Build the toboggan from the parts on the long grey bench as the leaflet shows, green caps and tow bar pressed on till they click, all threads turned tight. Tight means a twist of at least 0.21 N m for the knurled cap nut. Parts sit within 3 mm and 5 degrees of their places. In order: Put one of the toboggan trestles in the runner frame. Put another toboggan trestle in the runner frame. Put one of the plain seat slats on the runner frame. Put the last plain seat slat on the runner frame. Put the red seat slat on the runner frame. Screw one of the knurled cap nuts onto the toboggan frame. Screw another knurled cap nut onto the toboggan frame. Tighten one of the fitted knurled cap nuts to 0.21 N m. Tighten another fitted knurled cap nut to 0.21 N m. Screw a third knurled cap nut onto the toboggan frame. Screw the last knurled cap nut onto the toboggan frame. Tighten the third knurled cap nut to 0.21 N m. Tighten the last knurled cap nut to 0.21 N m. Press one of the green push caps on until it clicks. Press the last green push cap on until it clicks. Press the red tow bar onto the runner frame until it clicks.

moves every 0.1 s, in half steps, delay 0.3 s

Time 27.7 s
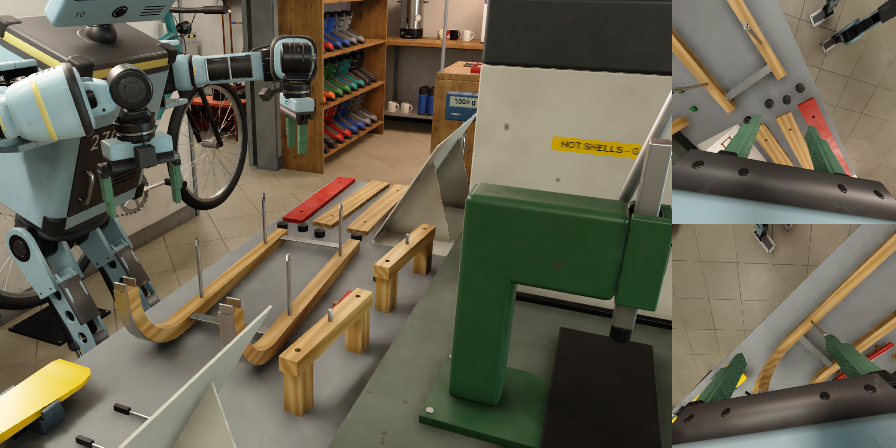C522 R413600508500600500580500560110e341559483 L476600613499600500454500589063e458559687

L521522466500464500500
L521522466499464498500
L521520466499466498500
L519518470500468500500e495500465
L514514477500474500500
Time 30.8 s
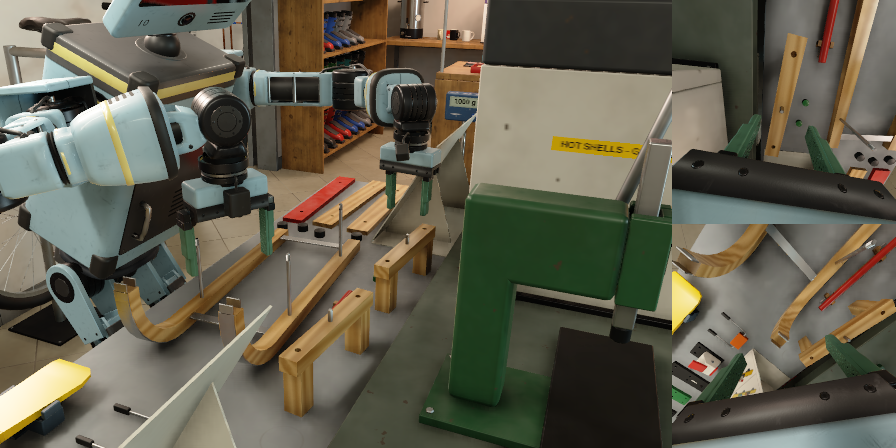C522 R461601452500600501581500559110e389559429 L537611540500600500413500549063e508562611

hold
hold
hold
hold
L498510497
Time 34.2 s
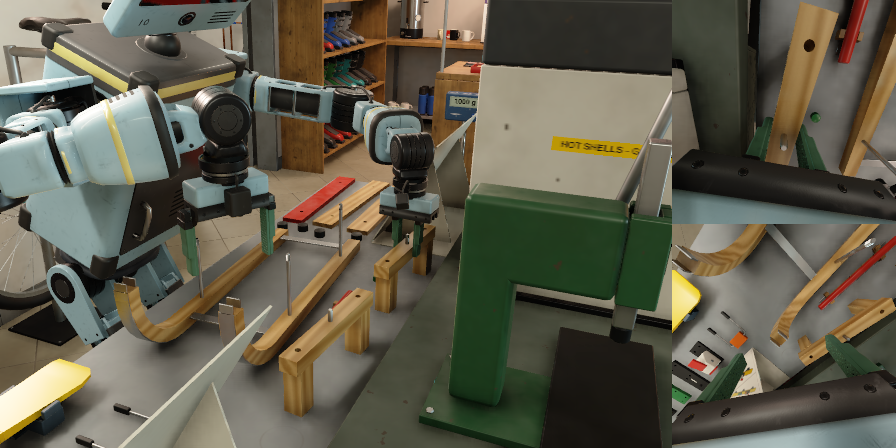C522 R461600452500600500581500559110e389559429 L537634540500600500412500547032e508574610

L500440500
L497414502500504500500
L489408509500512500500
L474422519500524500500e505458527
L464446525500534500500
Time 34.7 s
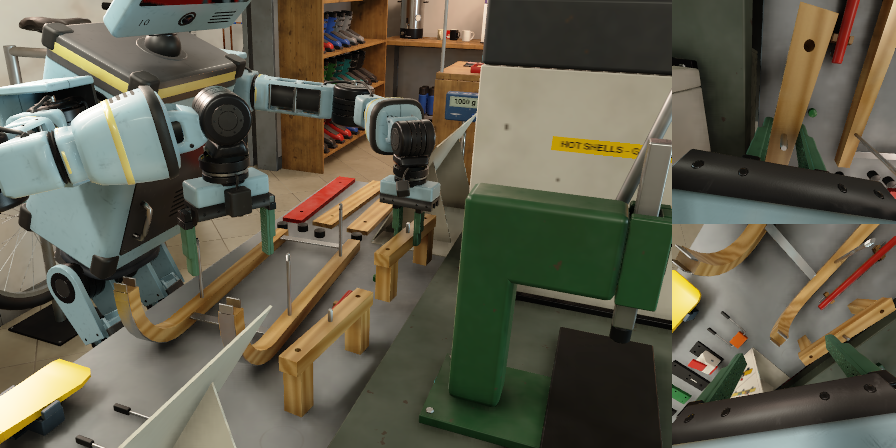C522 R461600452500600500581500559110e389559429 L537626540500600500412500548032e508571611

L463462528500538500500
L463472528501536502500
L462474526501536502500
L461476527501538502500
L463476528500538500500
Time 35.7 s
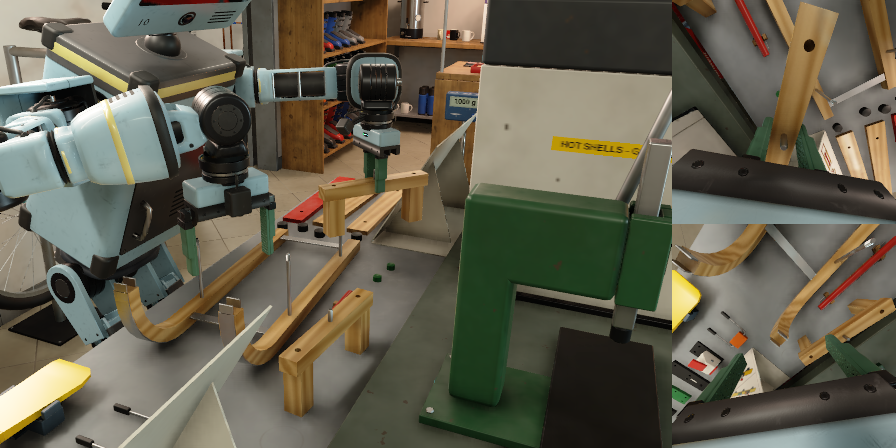C522 R461600452500600500581500559110e389559429 L519603553501600500456500590032e510561627

L463476528501536502500
L463476528501538502500
L463474528500538500500
L462474526500536500500e495480522
L462476526500534500500e493468526
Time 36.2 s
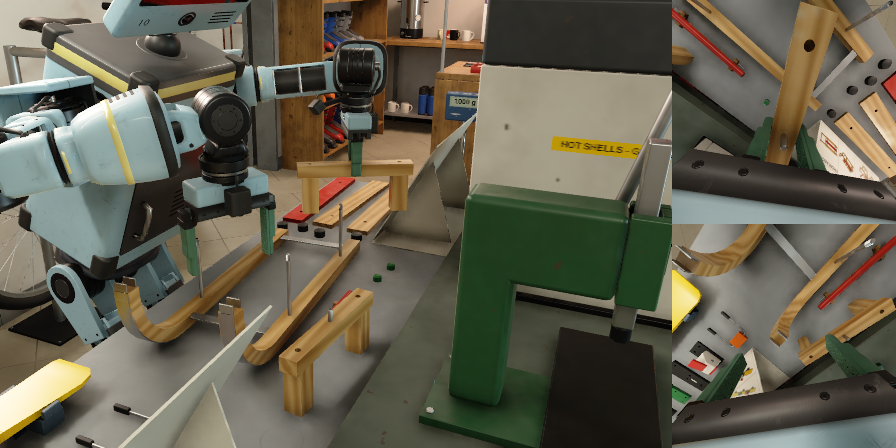C522 R461600452500600500581500559110e389559429 L509596560500600500490500599032e510558634

L466476524500534500500e492470521
L472480523501530502500e495482518
L477484517501524502500
L482488513500516500500
L488490507500510500500
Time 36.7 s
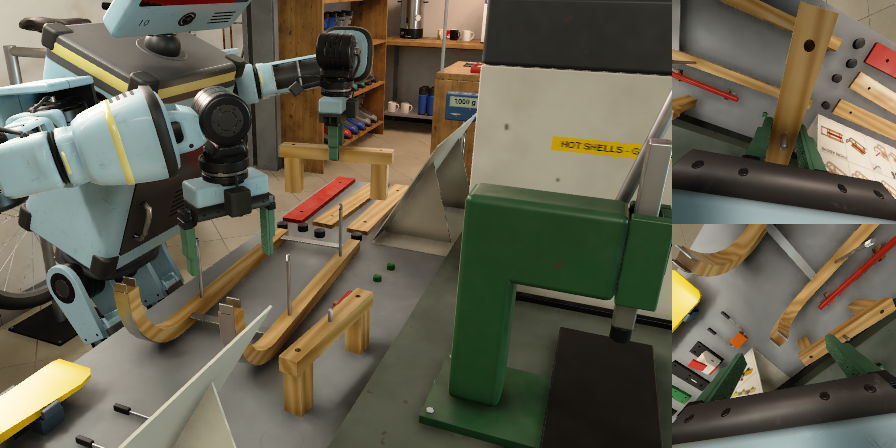C522 R461600452500600500581500559110e389559429 L499590567500600500523500597032e508552641

hold
hold
hold
B495499500
B483498501
B469496501
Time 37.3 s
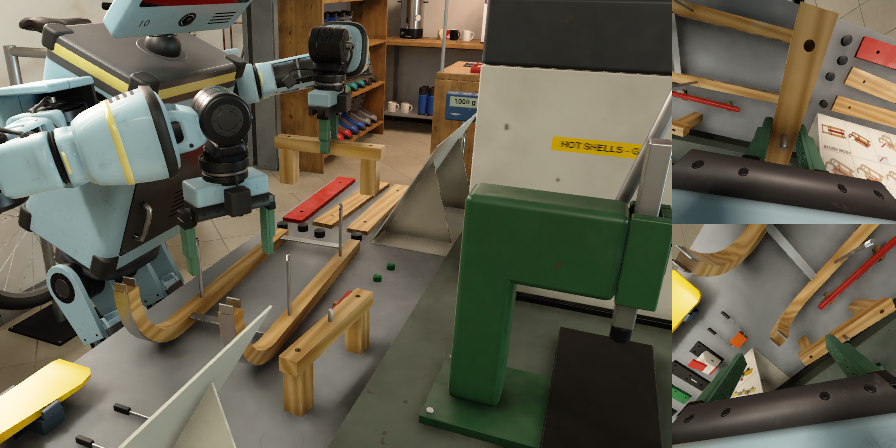C522 R461600452500600500581500559110e390559429 L495588570500600500534500594032e508551643

B461494501
B464494501
B478497501
hold
hold
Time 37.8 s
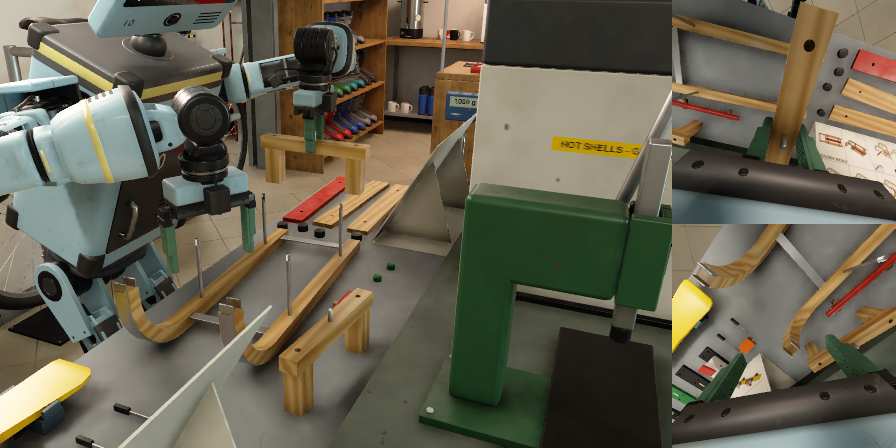C522 R454600455499600500581500559110e379559432 L488588572499600500534500594032e497551646

hold
hold
hold
hold
hold
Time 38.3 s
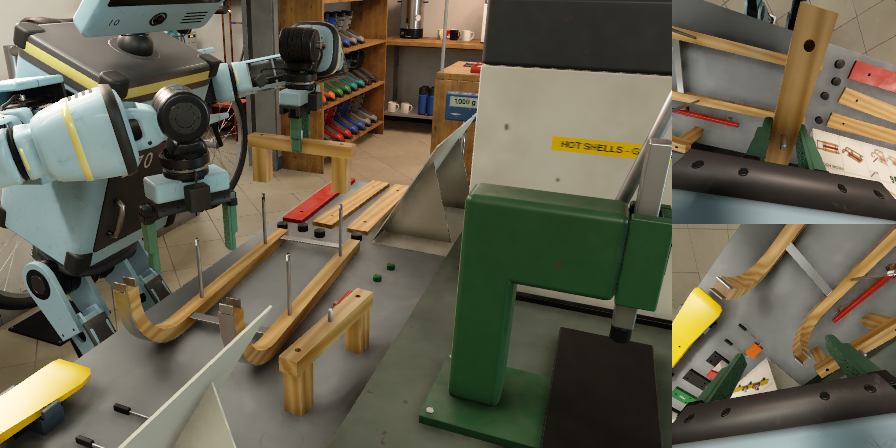C522 R447601457500600500581500559110e374559433 L480588574499600500533500594032e491551647

hold
hold
hold
L499508498
L498520497
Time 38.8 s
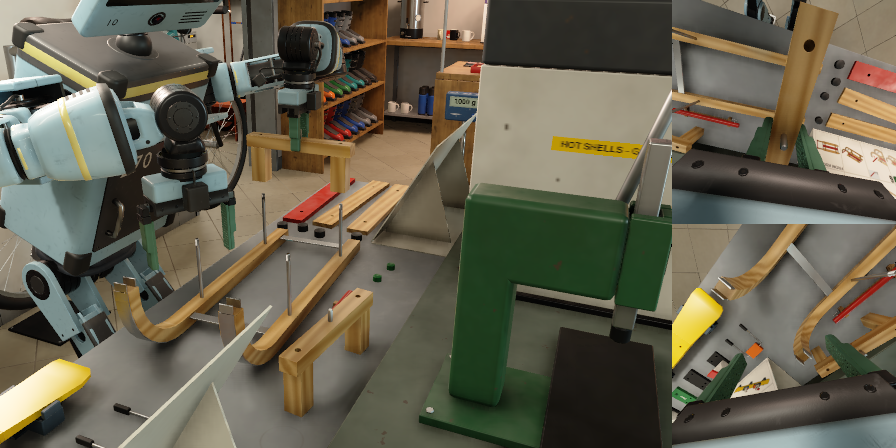C522 R446600457500600500581500559110e374559433 L480588574500600500533500594032e491551647

L499522498
L500518500
L500510500
hold
hold
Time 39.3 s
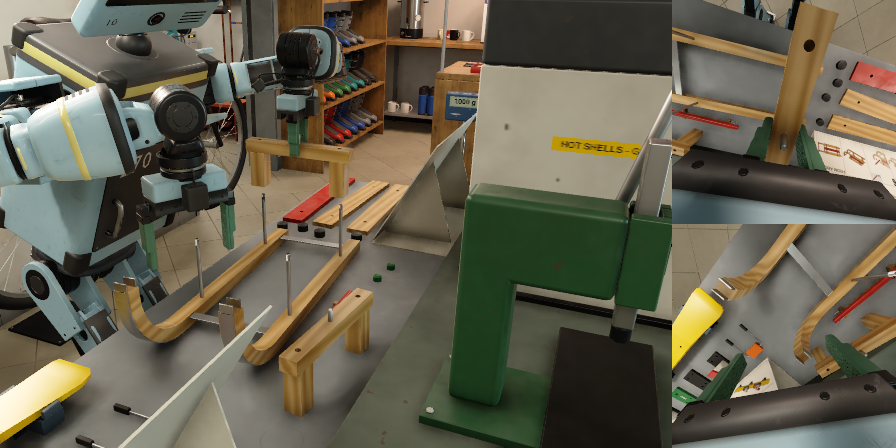C522 R446600457500600500581500559110e374559433 L479591574500600500534500594032e491553647

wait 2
L500500500
L504504502499498498500
L504508502
L503508501
L500508500
L500508500
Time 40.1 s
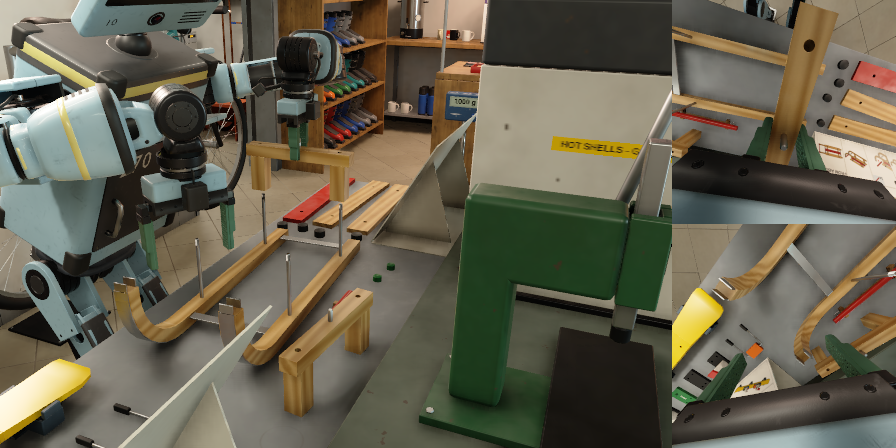C522 R446600457500600500581500559110e374559433 L479593574500600500533500594032e492554648

L500510500
L500510500
L500510500
L500508500
L500506500
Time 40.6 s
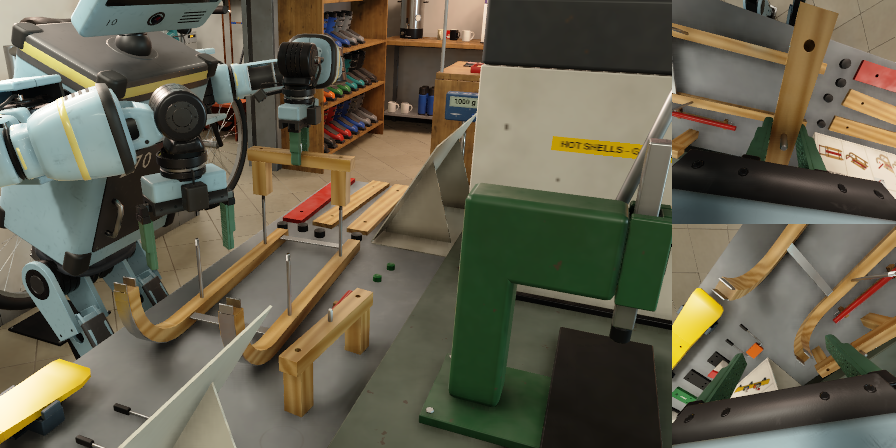C522 R446600457500600500581500559110e374559433 L480596574500600500533500595032e492555648

hold
L500500500
hold
hold
L500518500
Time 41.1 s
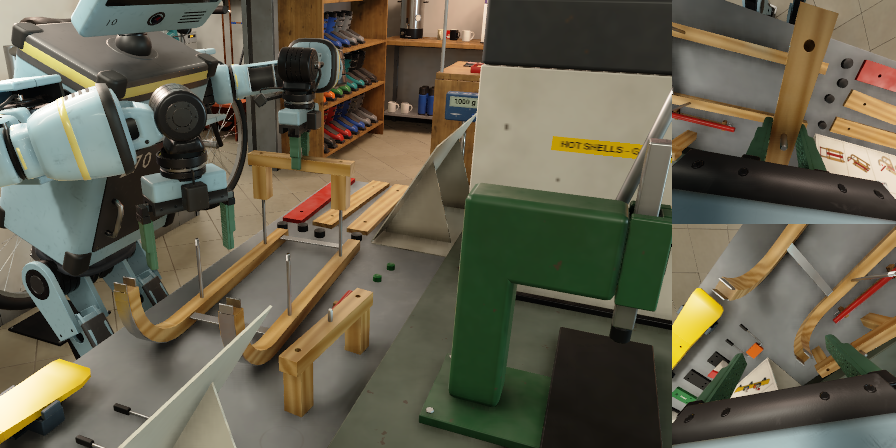C522 R446600457500600500581500559110e374559433 L480599574501600500533500595032e492557648

L500540500
L500560500
L500570500
L498574501e500534504
L500570500e500530507
L500560500
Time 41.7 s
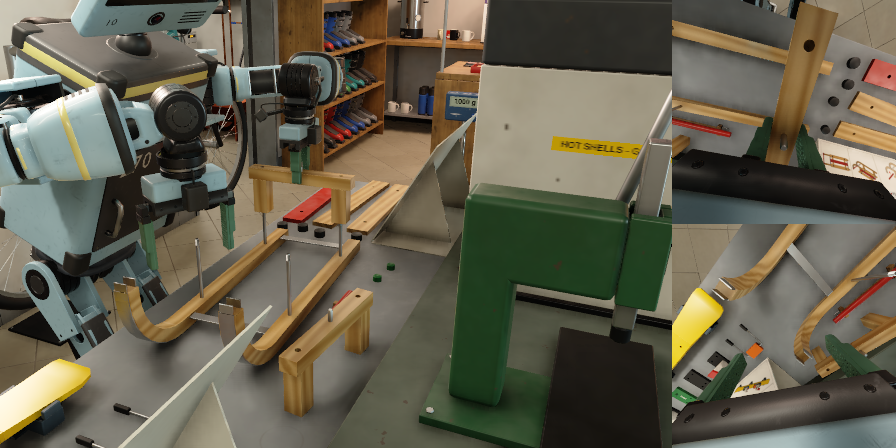C522 R446600457500600500581500559110e374559433 L480608574501600500533500595032e492561649

L500548500
L500538500
L500526500
L500512500
L500502500
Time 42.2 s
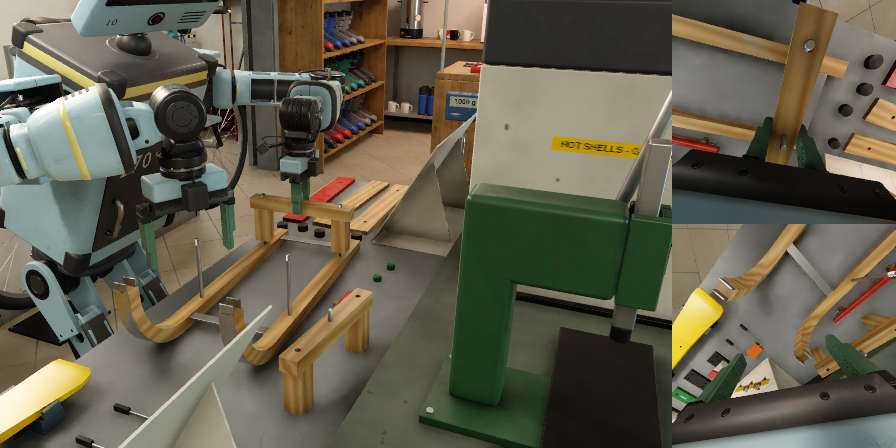C522 R446600457500600500581500559110e374559433 L480625574501600500533500595032e492570650

hold
hold
R500500500500500500460 L500502500500498500514
R500500500500500500460
R500500500500500500460
R500500500500500500466
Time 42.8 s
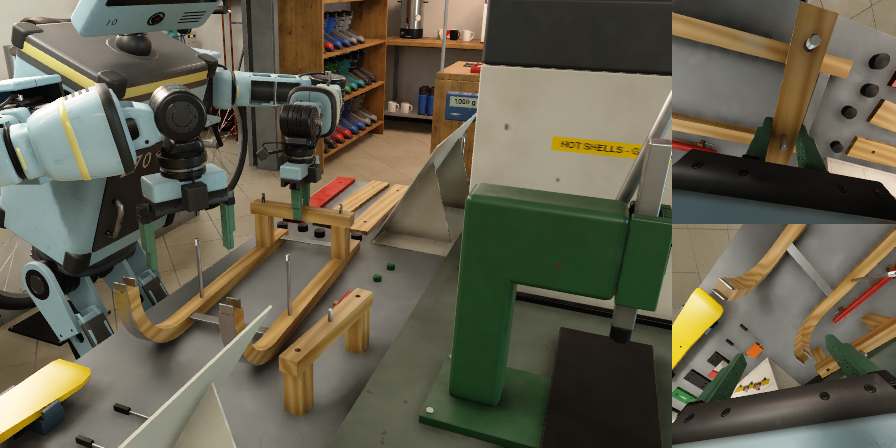C522 R446600457500600500581500559110e374559433 L480628574501600500533500595032e492572650

hold
hold
R506500501500504500500 L500488500
R517504501500510500500 L500468500
R533506503500518500500 L504444507500502500500
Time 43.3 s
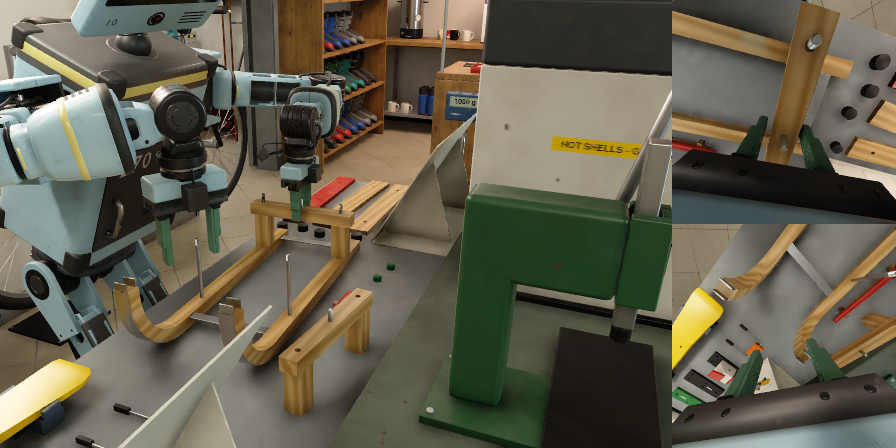C522 R446600457500600500581500559062e374559433 L480628574501600500532500595046e492572650

R545510505500528500500 L513424518500504500500
R554510506500534500500 L530426540500508500500e489458542
R559512508500536500500 L549446566500514500500
R562512508500536500500 L561464582500516500500
R561512507500536500500 L564474587501518502500
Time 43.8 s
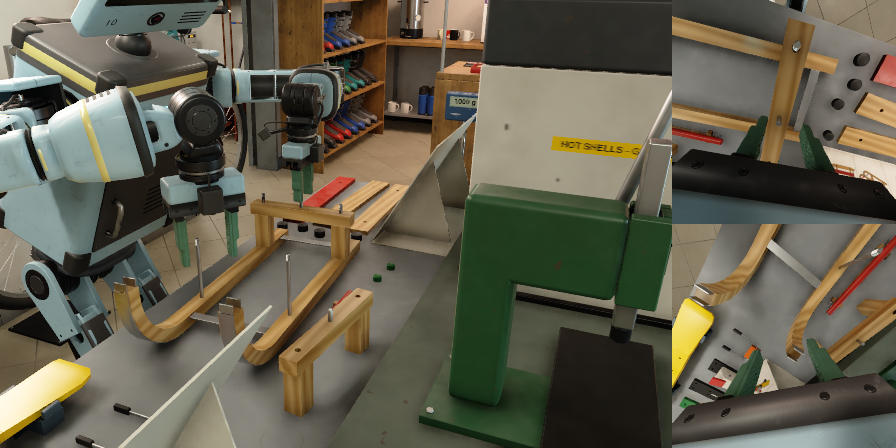C522 R452601457500600500588500548062e380560434 L481617576501600500533500594046e492567651

R563510506500536500500 L567472588501518502500
R563512506500536500500 L566474586500518500500
R561512507500538500500 L560476580500516500500
R561512507499538498500 L553478573502514499500e473492540
R560512505499536498500 L542482556502512499500e481490526
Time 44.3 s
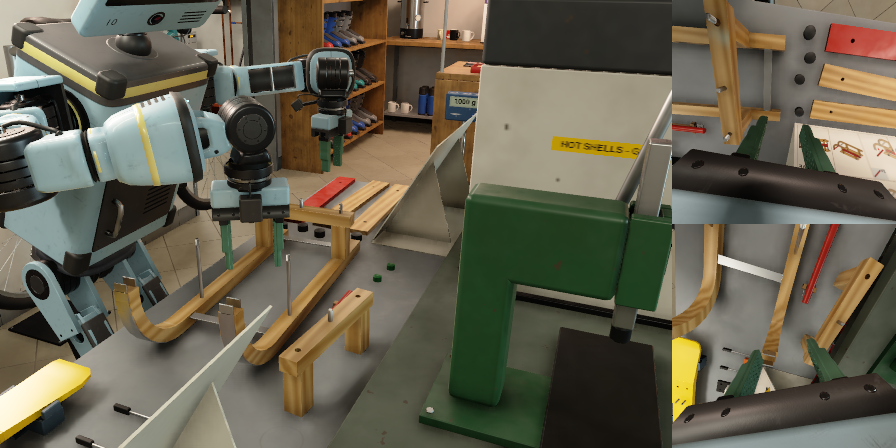C522 R470605459499600500599501512062e395560439 L498605599500600499548501588046e484563672

R560512505500536500500 L529488539502508499500e487494517
R561510507500536500500 L518492522500504500500
R561514507500536500500 L508498509500502500500
R557512504499534498500
R548518505499528498500
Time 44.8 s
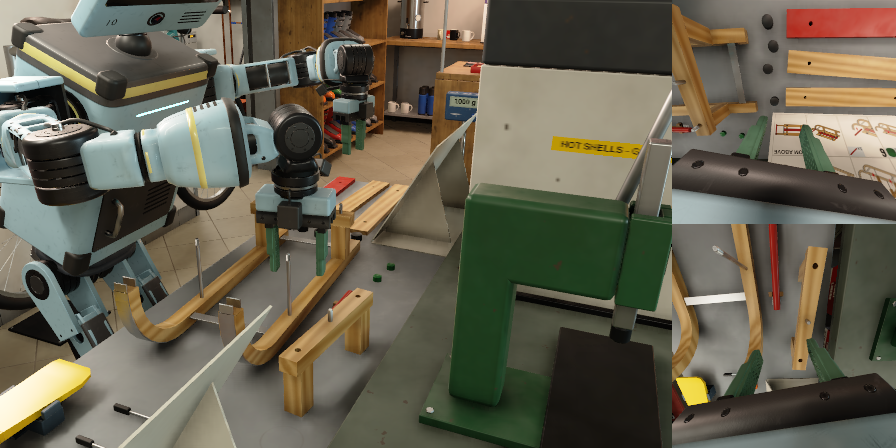C522 R487608461499600500597501477062e410561447 L510601615500600500558500582046e477561682

R533524503499520498500
R517530501500510500500 L500500500
R504524500
R500512500
R500502500499500498500
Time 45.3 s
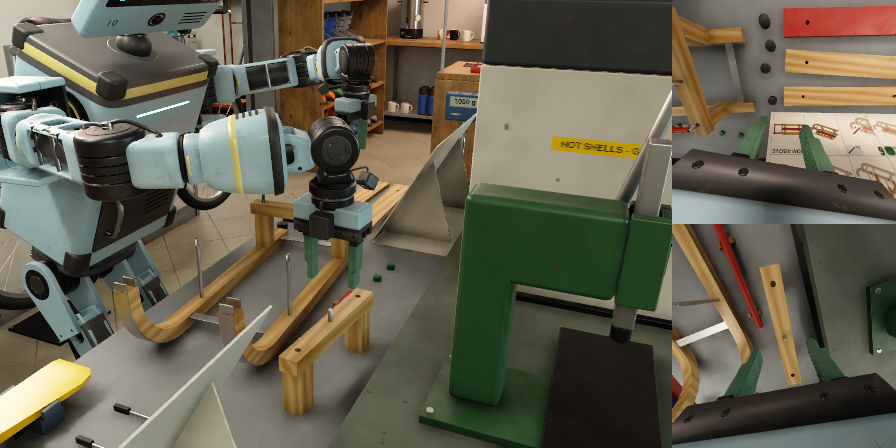C522 R498613462500600500589500454062e422562457 L510600615500600500558500581046e477561682

hold
hold
hold
R496518498
R494536494500502500500e494510494
R493550493
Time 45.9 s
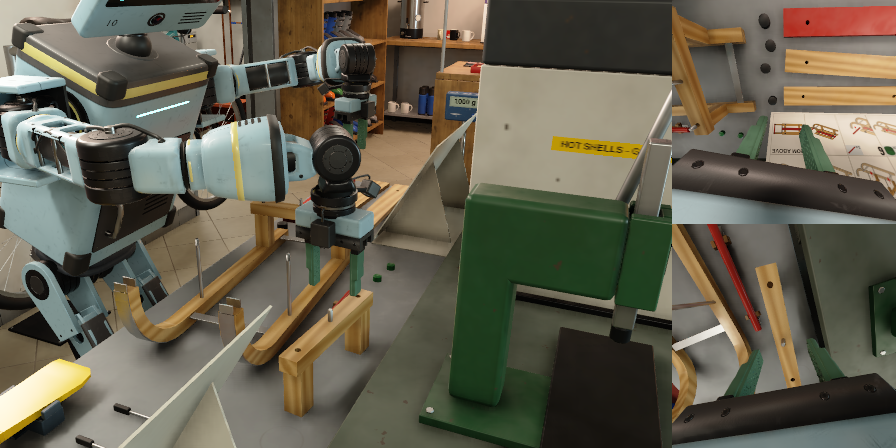C522 R499616462500600500588500453062e422564457 L510600615500600500558500581046e477561682

R494552494500502500500
R495554496
R499548498
R500542500
R500534500
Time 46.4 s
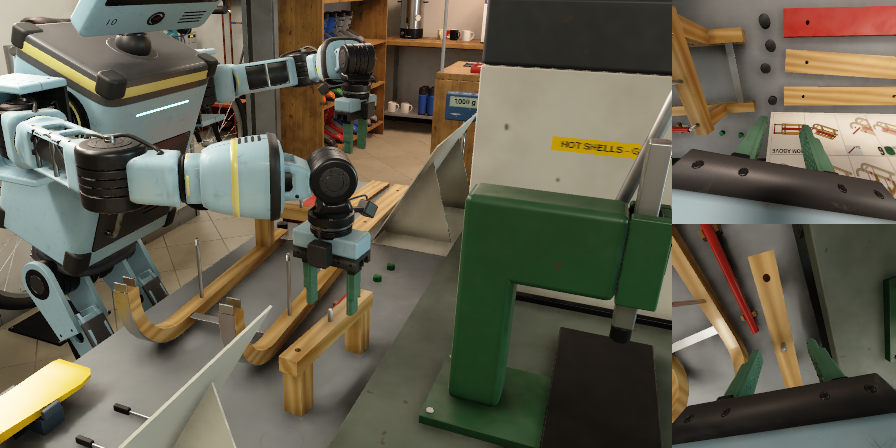C522 R498625461500600500587500452062e421568456 L510600615500600500558500581046e477561682

R500518500
hold
hold
hold
hold
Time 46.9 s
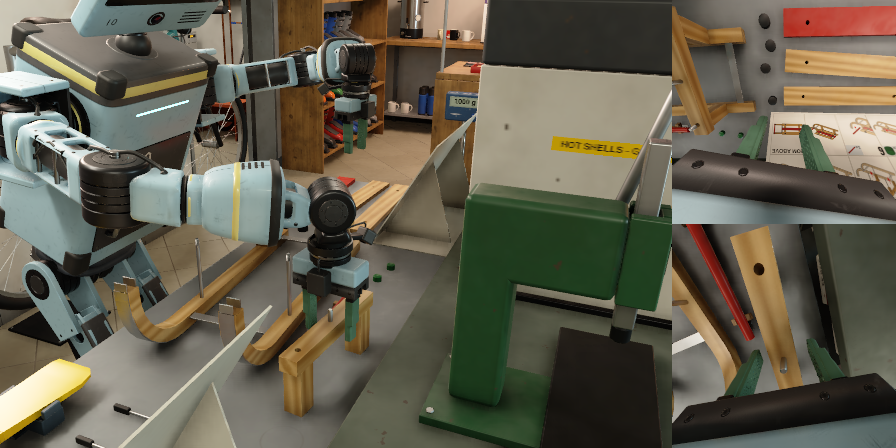C522 R498635461500600500587500451062e421572457 L510600615500600500558500581046e477561682

R500500500500502500460
R500500500500502500460
R500500500500500500460
R500500500500500500460
R500500500500500500468
hold
R500490500
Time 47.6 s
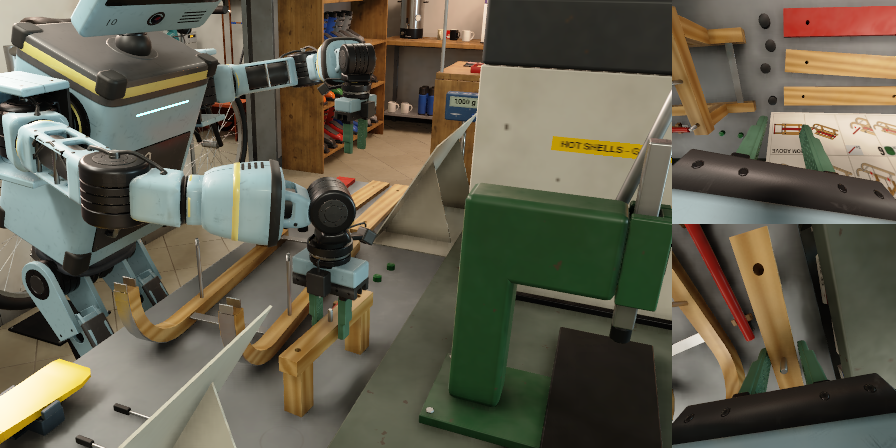C522 R497635461500600500587500451032e421572457 L510600615500600500558500581046e477561682

R500470500
R500442500
R500414500
R500398500
R499392503500502500500
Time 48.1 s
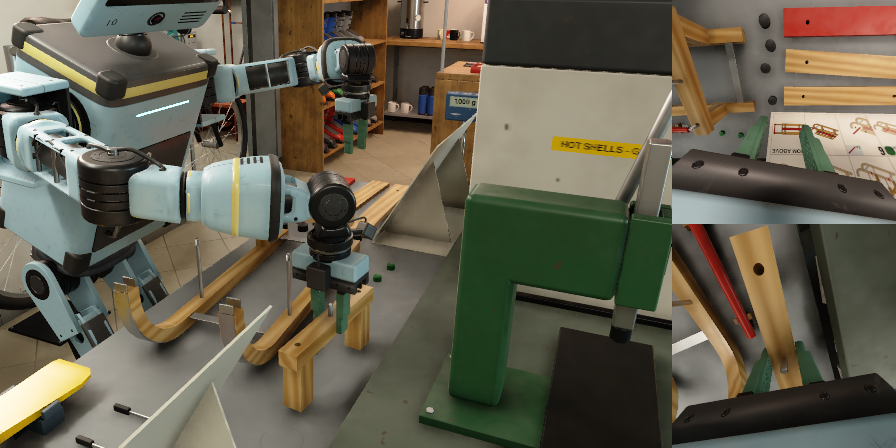C522 R498631461500600500587500451032e421571456 L510600615500600500558500581046e477561682

R499392506500506500500
R497390507500510500500
R495404510500518500500
R491426515500528500500
R487454517500534500500
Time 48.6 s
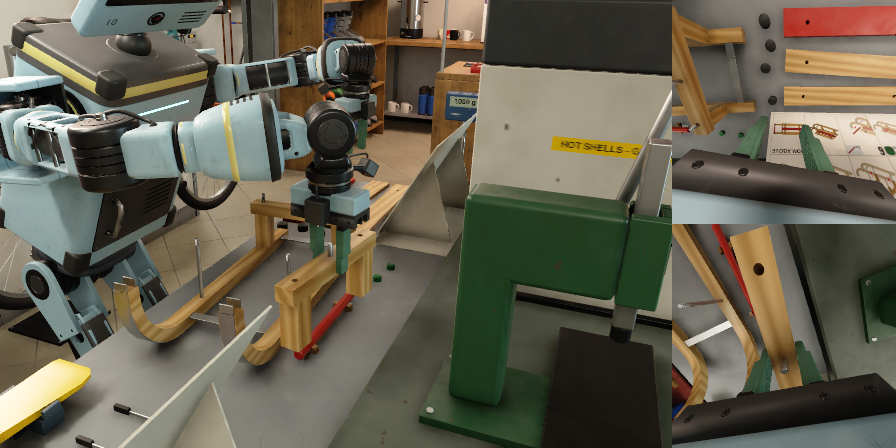C522 R497604461500600500585500448032e421559456 L510600615500600500558500581046e477561682

R487478520500536500500
R484494524501536502500
R479496527501536502500
R473496531500536500500
R468496536500536500500e480492484
